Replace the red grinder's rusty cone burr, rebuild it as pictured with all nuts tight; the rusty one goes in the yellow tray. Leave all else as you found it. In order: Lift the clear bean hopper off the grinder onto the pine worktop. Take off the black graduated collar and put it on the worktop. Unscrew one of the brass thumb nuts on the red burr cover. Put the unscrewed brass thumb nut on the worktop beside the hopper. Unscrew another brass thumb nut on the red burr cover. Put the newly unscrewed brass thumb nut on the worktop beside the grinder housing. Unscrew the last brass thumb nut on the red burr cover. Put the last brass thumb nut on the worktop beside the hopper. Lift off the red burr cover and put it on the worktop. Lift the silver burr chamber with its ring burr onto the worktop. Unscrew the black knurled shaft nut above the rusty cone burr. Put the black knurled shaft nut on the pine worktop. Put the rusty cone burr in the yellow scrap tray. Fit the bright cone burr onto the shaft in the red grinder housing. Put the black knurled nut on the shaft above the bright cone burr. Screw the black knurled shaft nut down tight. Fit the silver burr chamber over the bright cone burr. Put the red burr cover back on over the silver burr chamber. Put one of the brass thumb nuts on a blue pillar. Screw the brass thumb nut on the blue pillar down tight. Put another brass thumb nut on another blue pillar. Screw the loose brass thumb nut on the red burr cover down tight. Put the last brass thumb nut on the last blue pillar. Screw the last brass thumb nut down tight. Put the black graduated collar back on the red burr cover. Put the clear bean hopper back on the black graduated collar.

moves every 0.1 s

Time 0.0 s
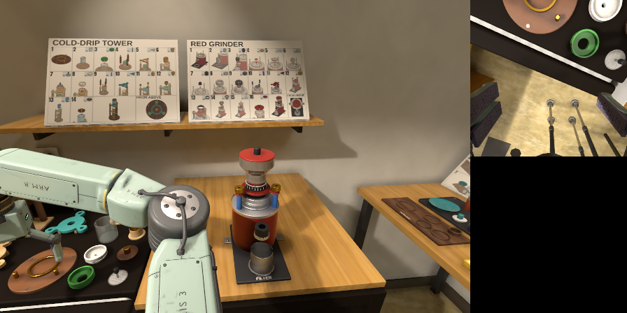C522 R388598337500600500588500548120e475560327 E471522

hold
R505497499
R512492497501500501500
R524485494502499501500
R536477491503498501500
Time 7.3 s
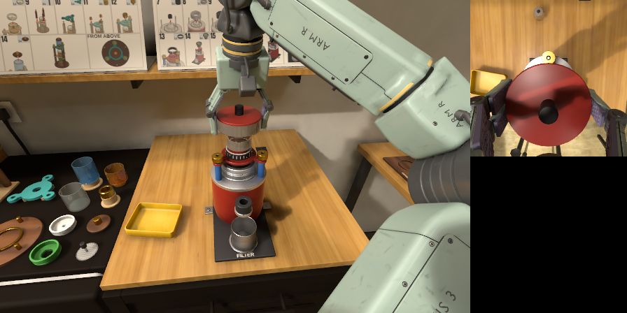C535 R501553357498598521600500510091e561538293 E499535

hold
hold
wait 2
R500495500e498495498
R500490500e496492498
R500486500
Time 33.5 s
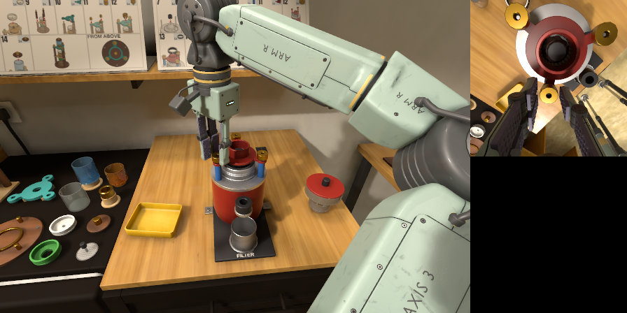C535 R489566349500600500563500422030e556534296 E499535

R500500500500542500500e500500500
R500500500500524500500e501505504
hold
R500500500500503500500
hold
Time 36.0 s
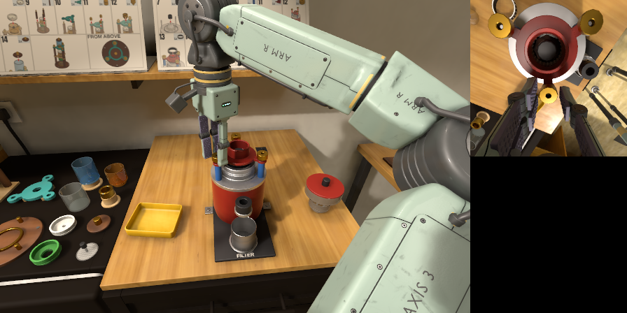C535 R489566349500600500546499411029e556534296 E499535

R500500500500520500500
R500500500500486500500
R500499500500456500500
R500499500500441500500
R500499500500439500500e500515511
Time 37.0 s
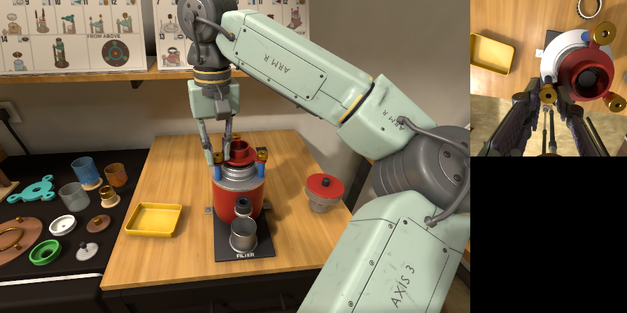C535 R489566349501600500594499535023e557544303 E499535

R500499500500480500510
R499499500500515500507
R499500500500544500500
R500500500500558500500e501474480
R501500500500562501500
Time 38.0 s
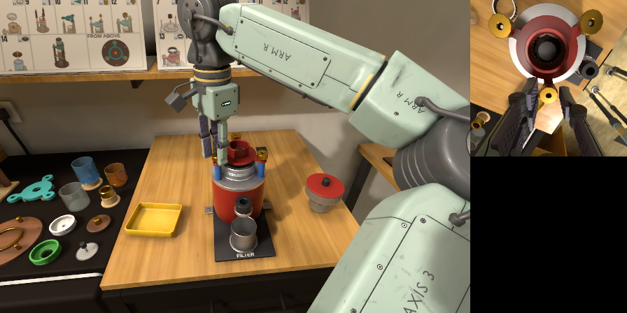C535 R489566349500600500546499411027e556534296 E499535

R500500500500520500500
R500500500500486500500
R500500500500456500500
R500500500500442501500
R500500500500438501500e501520514
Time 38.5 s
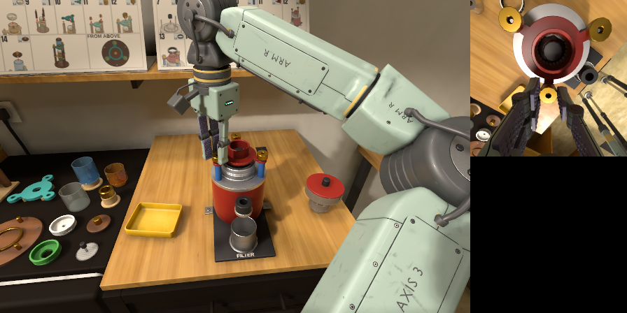C535 R489566348501600500574499433023e556540300 E499535

R500500500500439500500e500510507
R499500500500439500500e500503502
R499500500500438500500e500499499
R500500500500442500500e500503502
R500500500500459500500
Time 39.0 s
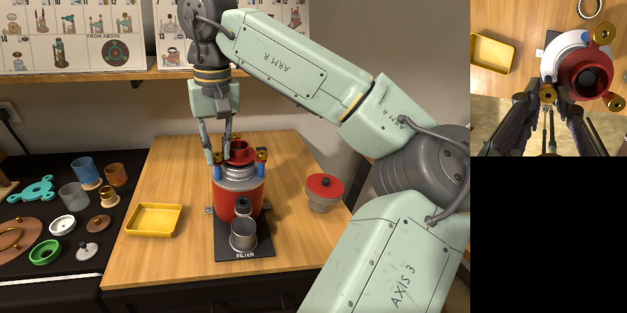C535 R489566349501600500594499535023e556543302 E499535

R500500500500480500510
R499500500500514500507
R499500500500544500500e501479485
R500500500500559500500
R501500500500562500500
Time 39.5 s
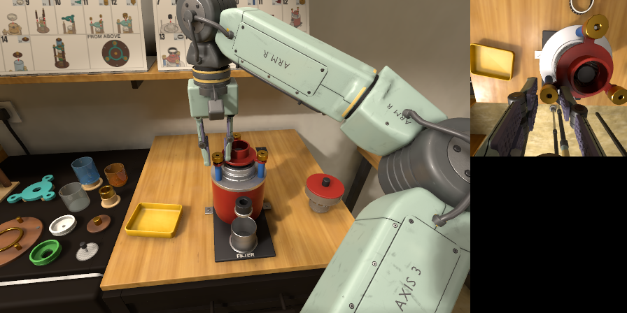C535 R489566349501600500599499513030e556538299 E499535

R501500500500562501500e499485487
R500500500500562501500e500494494
R500500500500562500500e500496496
R500500500500558500484e500498499
R500500500500541500500e500500500
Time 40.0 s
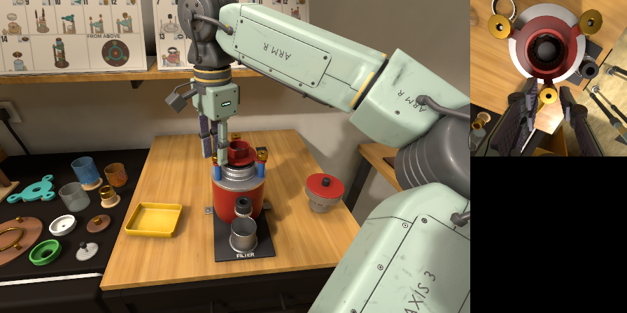C535 R489566349500600500554499416030e556533295 E499535

R500500500500523500500e500503502
R500500500500510500500
hold
hold
R500500500500475500500
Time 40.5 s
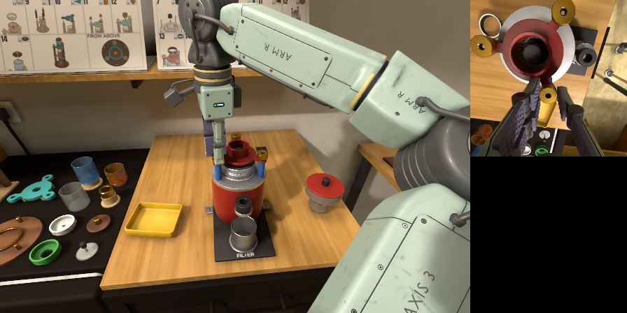C535 R489566348500600499525499403023e556534295 E499535

R500499500500450500500
R500499500500440500500
R500499500500438500500e500516512
R500499500500439500500e500505504
R500499500500438500500e500502502
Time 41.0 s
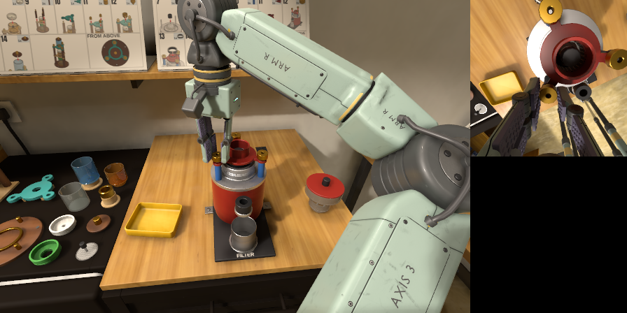C535 R489566348501600500596499471023e556543302 E499535

R499499500500439500500e500499500
R499499500500441500500e499505504
R499499500500458500500
R500499500500481500510
R499499500500514500507
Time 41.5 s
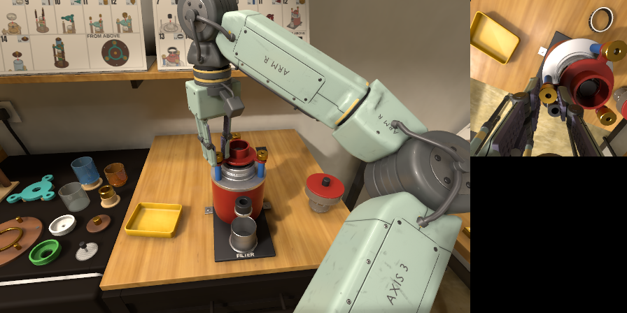C535 R489566348501600500586499551023e556546304 E499535

R499500500500544500500e501480486
R500500500500559500500
R501500500500561500500
R500500500500561501500
R500500500500562501500e499489491
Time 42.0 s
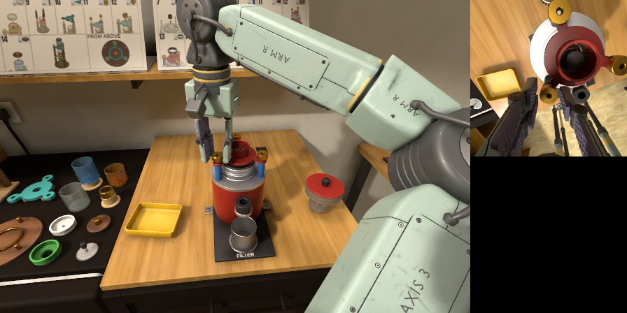C535 R489566349501600500591499458030e556534296 E499535

R500500500500562500500e500498497
R500500500500559500484e501503502
R500500500500541500500e501502501
R500500500500519500500
R500500500500485500500
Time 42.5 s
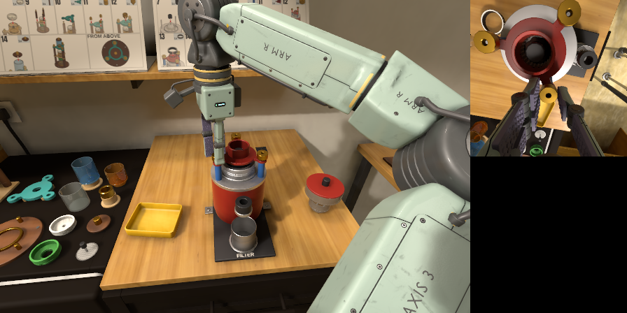C535 R489566349500600499530499405024e556534295 E499535

R500500500500456500500
R500500500500442500500
R500500500500439500500e500517513
R500500500500437501500e500509507
R500500500500438501500e500503502
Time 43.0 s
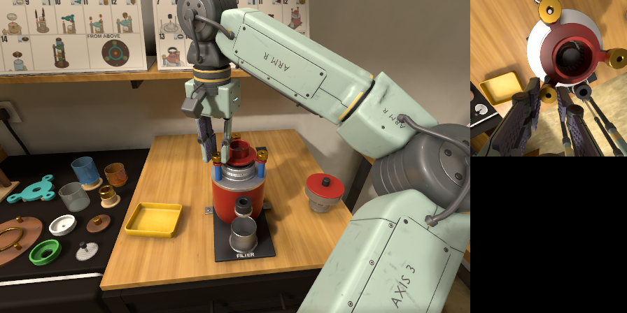C535 R489566348501600500592499460023e556543302 E499535

R500500500500438500500e500499499
R500500500500441500500e500503502
R500500500500459500500
R499500500500480500510
R499500500500515500507
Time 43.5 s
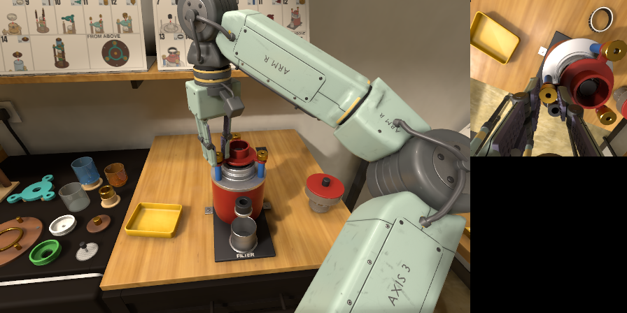C535 R489566348501600500586499551023e556545304 E499535

R500500500500544500500
R501499500500558500500e500473480
R500499500500562500500
R500500500500561501500e499482486
R500500500500561501500e501496495
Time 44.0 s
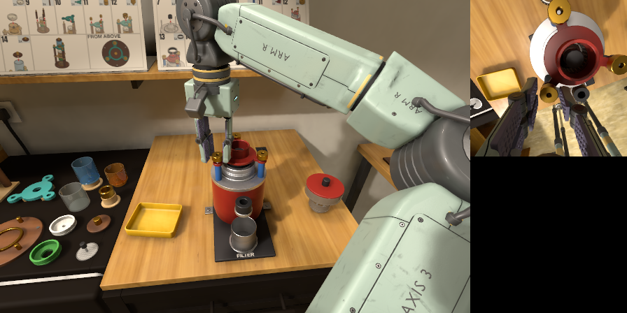C535 R489566349501600500595499469030e556534296 E499535

R500500500500562500500e500498498
R500500500500559500484e500500500
R500500500500541500500
R500500500500520500500e501504503
R500500500500485500500
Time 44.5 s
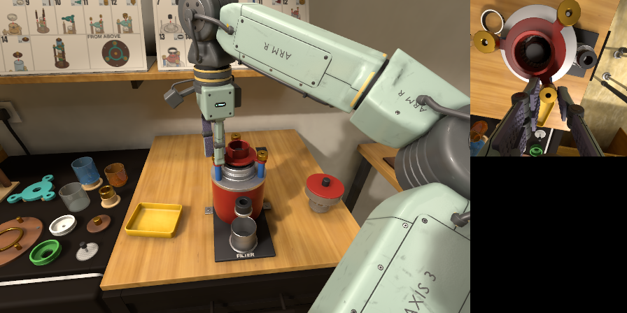C535 R489566348500600499530499405024e556534296 E499535

R500500500500455500500
R500500500500441500500
R500500501500438500500e499516512
R500500501500439500500e500505503
R500500501500440500500e500498498
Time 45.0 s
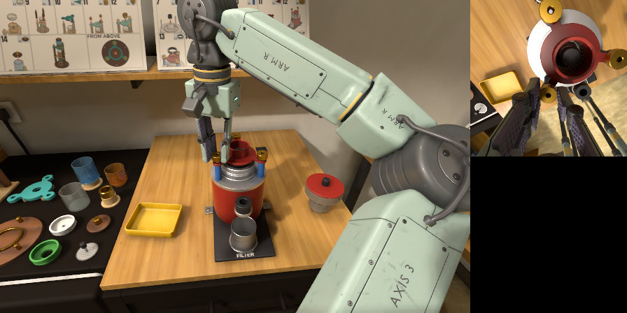C535 R489566348501600500592499461023e556543302 E499535

R500500500500439500500e500503502
R500500500500442500500e500502501
R499500500500458500500
R500499500500476500500
R500497500500490500500
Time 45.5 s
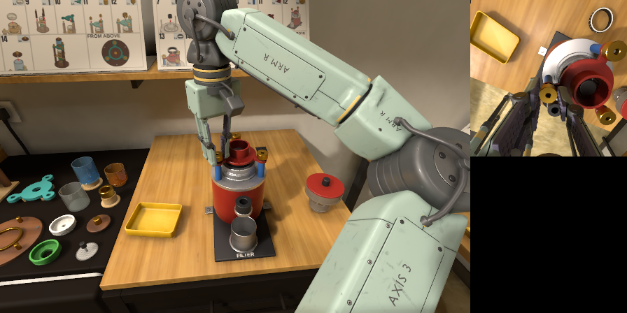C535 R489565348501600500585499553023e556544303 E499535

R500496500
hold
hold
hold
R500491500e498492497
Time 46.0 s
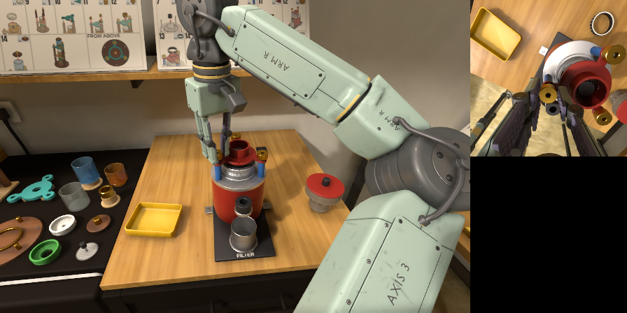C535 R489564348501600500583499555023e556544304 E499535

R502484500500501501500e498488495
R513486499500507501500e505490489
R526493498500514500500e513495482
R541498497500522500500e521498474
R551500496500527500500e525500468
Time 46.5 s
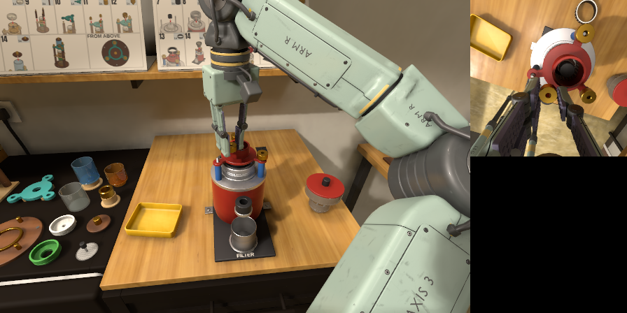C535 R497559348500600500590500543023e560540296 E499535

R557500495499530500500e525500465
R557502496499531500500e523500464
R553510496500533499500
R549520496500537499500
R537534497500536500500
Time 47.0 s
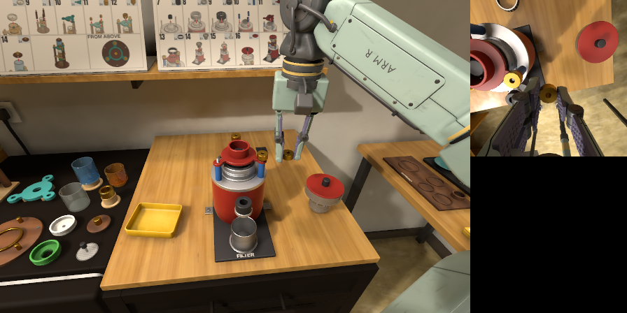C535 R528564345500600500598500479023e573542277 E499535

R524546499500534500500
R511554500500531499500
R504556500500528499500e510513486
R500556500500527500500
R500555499500526501500
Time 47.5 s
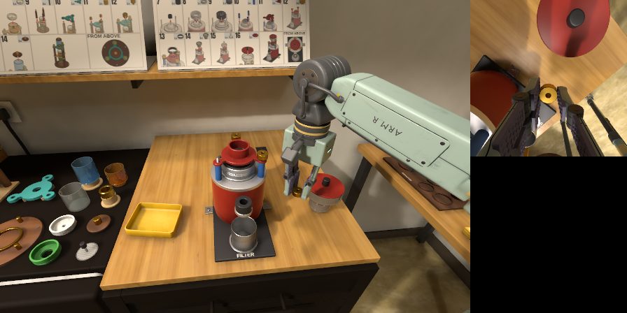C535 R535591345501600500571499430023e579549269 E499535

R500551500500524501500
R500545500501520500500
R499531500501512500500
R499518500
R500508500500501500500
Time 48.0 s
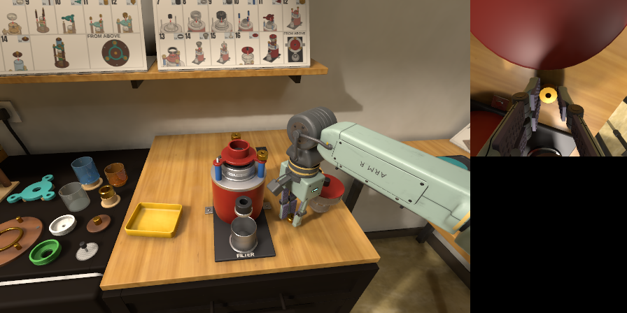C535 R534612345500600500548500412023e582556268 E499535

R500503500500500500511
hold
hold
hold
hold
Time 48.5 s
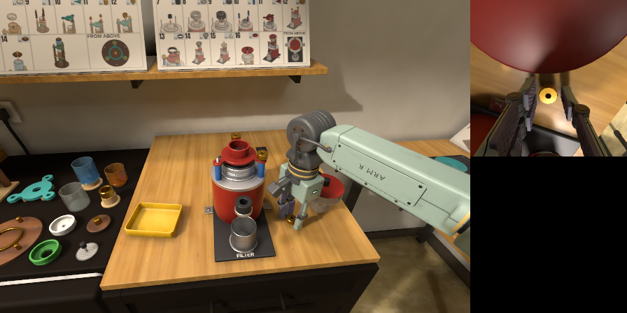C535 R534613345500600500548500412034e582557268 E499535

hold
R500490500
R500478500500500500504
R500462500
R500451500
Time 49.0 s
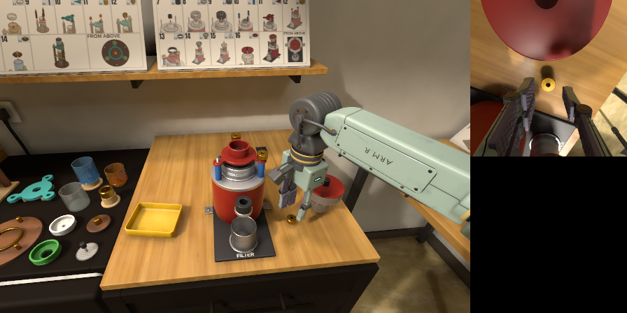C535 R535601345500600500548500412038e580553268 E499535

R500445500
R500444500
R499442501500502500500
R497443502500506500500e488482512
R491446507499519500500e485485520
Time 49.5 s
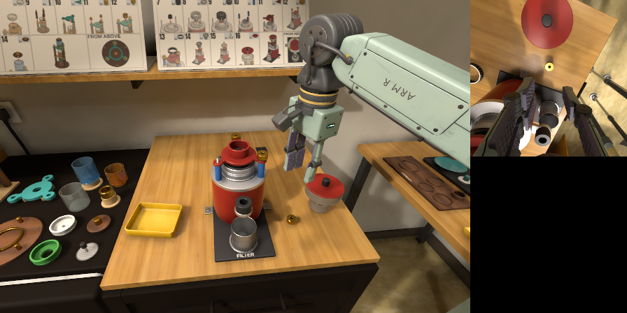C535 R534571346500600501542501409038e575541269 E499535

R484454512499533500500e480481525
R477468516499545499500e479484527
R474482518500552499500e479483522
R474493519500553500500e481487520
R474498519500553500500e483493521
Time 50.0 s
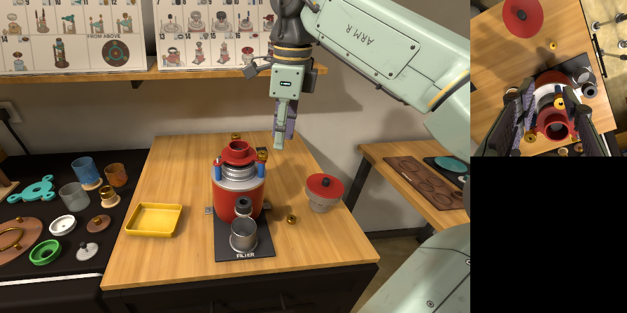C535 R521558354500600499459499409038e565533282 E499535

R474500520501554500500e484497523
R474501520501555500500e483499523
R474500519500554500500e482499523
R474500518500553500500e482500523
R473500519501554500500e481501523
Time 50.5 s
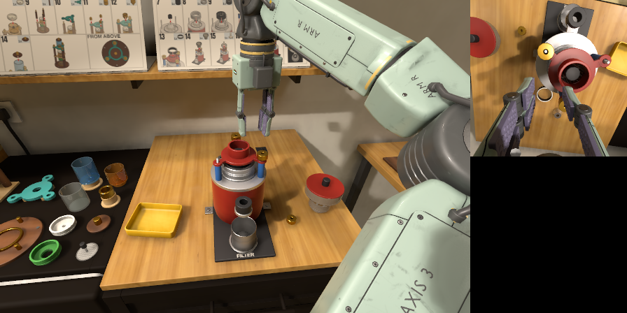C535 R507559365500600499401500485038e555532294 E499535

R474501518501553500500e481500520
R480500515500543500500e483498515
R485500511500533500500e488503514
R491500506501519500500e494506510
hold
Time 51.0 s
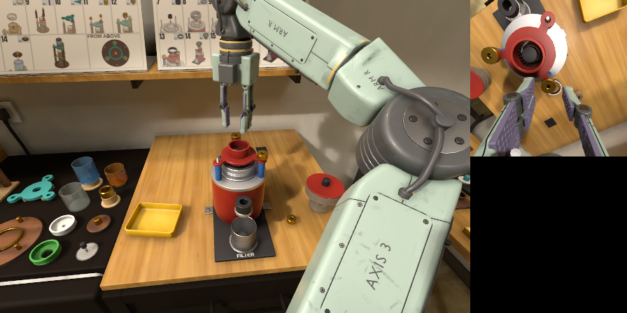C535 R499559371500600500410500543038e547532303 E499535

hold
hold
hold
R500508500500500500494
R500516500
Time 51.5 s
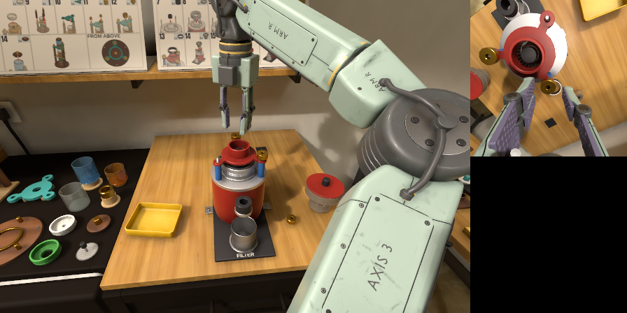C535 R499561371500600500410500543036e548533303 E499535

R501519501
R501517501
R500510500
hold
hold
R500500500500500500482
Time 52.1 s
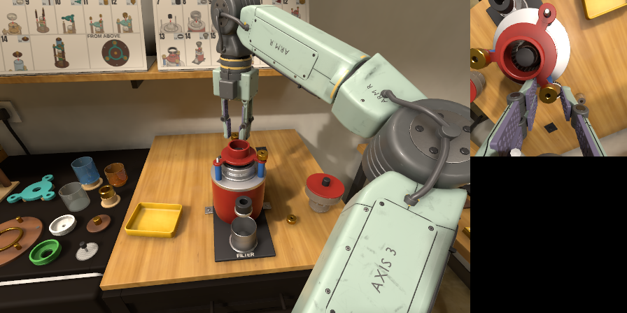C535 R499566371500600500410500543032e550536303 E499535

hold
hold
hold
hold
hold
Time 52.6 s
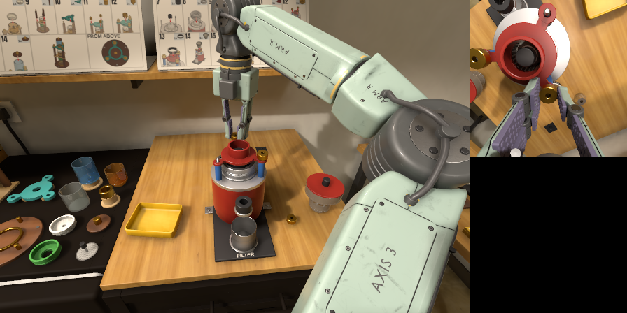C535 R499566371500600500410500543023e550536303 E499535

hold
hold
hold
hold
R500500500500475500500
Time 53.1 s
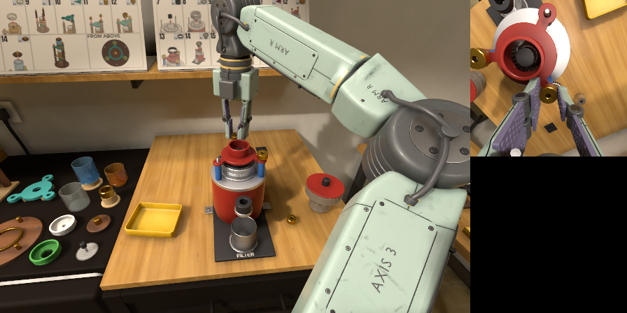C535 R499566371500600500408500540023e550536303 E499535

R500500500500450500500
R500500500499439500500
R500500500499439500500
R500500500500438500500
R500500501500438500500e501505502
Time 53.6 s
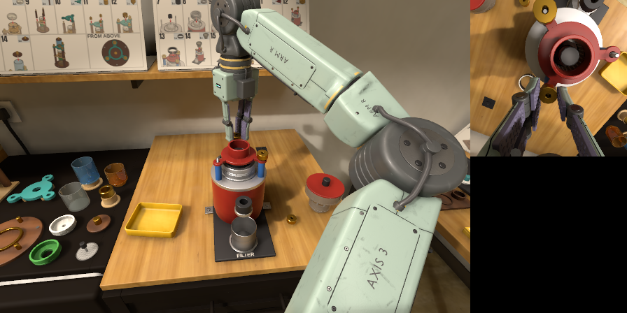C535 R499566371500600500417500445023e551543307 E499535

R500500501500439500500
R500500501500439500500e500498499
R500500501500438500500
R500500501500440500500e500499499
R500500501500438500500e500498499
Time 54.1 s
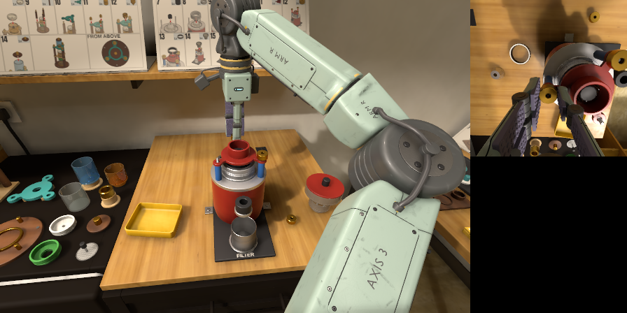C535 R499566371500600500524500403023e551544308 E499535

R500500501500438500500e500496498
R500500501500439500500e499498500
R500500501500438500500e499501501
R500500501500439500500e499499500
R499500501500440500500
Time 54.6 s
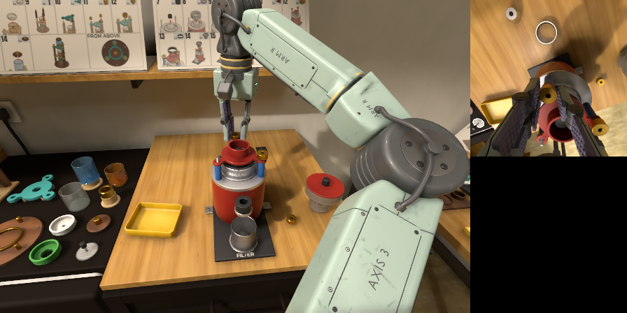C535 R499566371500600500595500469023e551543307 E499535

R499500501500439500500
R499500501500442500500e499506505
R499500501500462500500
R499500500500483500500
hold
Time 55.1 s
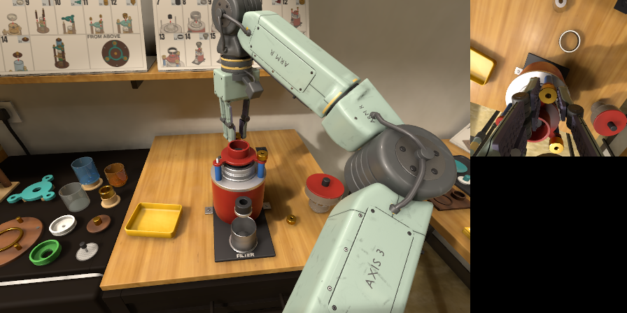C535 R499566371500600500588500547023e551547309 E499535

R499500500500499500500
hold
hold
R499500500500525500510
R499500500500550500507
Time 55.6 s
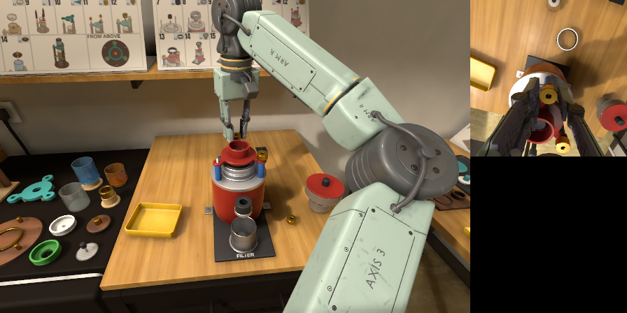C535 R499566371500600500597500526027e551546309 E499535

R500500500500562500500e499482490
R500500500500563500500
R500499500500563500500
R500500500500561500500
R501500500500562500500
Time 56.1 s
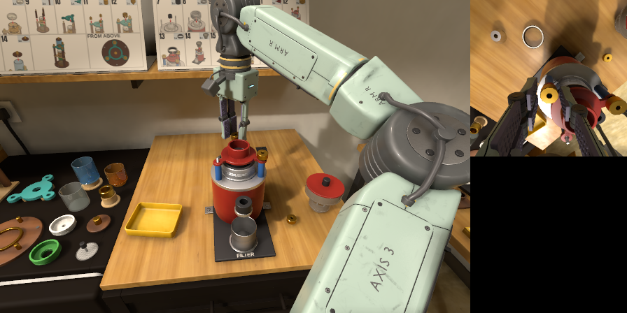C535 R499566371501600500564500423030e550537304 E499535

R501500500500562500500e499491494
R500500500500561500500e500496497
R499500500500560501500e501501500
R500500500500560500500e501502500
R501500500500561500500e501501500
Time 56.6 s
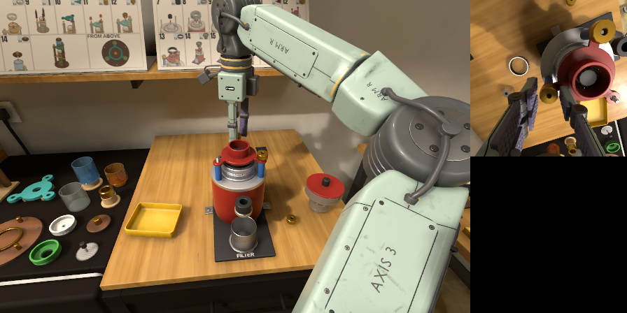C535 R499566371500600500460500408030e550535302 E499535

R500500500500562500500e500499499
R499500500500562500500e500499499
R500500500500563500500e500501501
R500500500500562500500e500499500
R500500500500562500500e500502501
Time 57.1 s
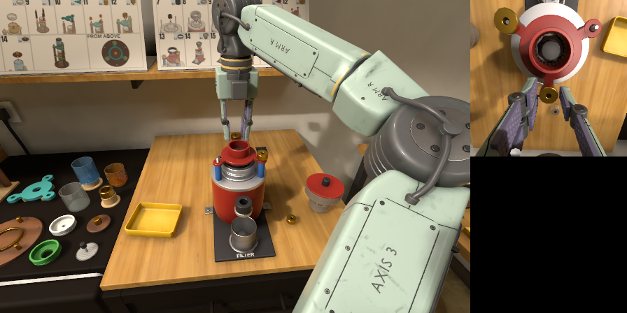C535 R499566371500600500400500496030e550535302 E499535

R500499500500558499484
R500500500500539500500e499496498
R500500500500513500500
R500500500500480500500
R500500500500454500500
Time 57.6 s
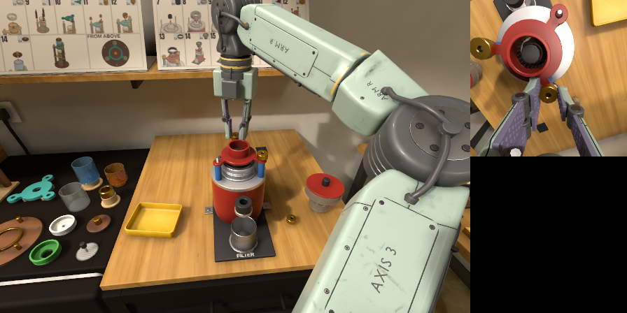C535 R499566371500600500402500521023e550535302 E499535

R500500500500440500500
R500500500500438500500
R500500500500438500500
R500500500500439500500
R500500500500438500500e500505503
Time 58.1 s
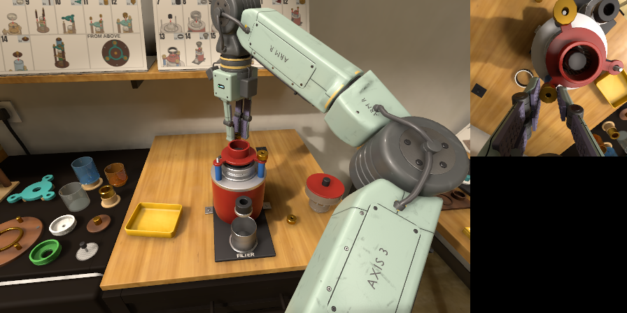C535 R499566371500600500430500429023e551543307 E499535

R500500500500438500500
R500500501500438500500e500499499
R500500501500438500500e500499499
R500500501500439500500e500500500
R500500501500439500500e500500500
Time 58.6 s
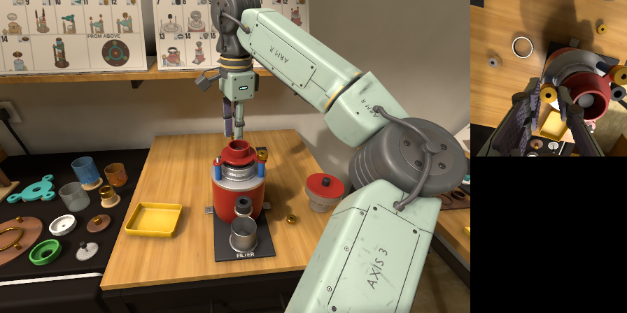C535 R499566371500600500534500406023e551543308 E499535

R500500501500438500500e500502501
R500500501500439500500e500499499
R500500501500438500500e500499500
R500500501500439500500e500497499
R500500501500439500500
